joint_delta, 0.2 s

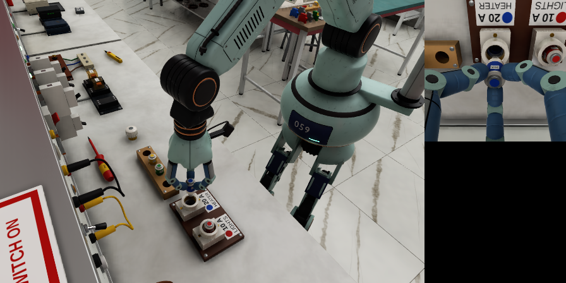R joints 8 38 83 1 52 -51, 556 -80 119, -1 0 -100, 74 67 -1, 16, tips 0 -17 145, 14 8 145, -14 8 146. Torso joints 278. Base. Camera 856 199 607, -60 -45 -67, -64 77 5

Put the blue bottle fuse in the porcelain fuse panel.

R500510502500488500484t500514493i481490488m520488487
